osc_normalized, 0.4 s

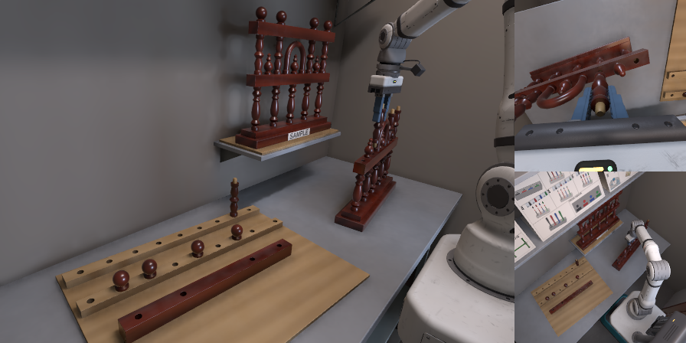R 433 -295 322, 0 0 -100, 13 99 0, 24. Base. Camera 94 684 494, 59 -72 -36, -76 -65 6

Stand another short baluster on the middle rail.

[0.013, 0.003, -0.112, 0.000, 0.000, 0.000, 1.00, 0.000, 0.000, 0.000]
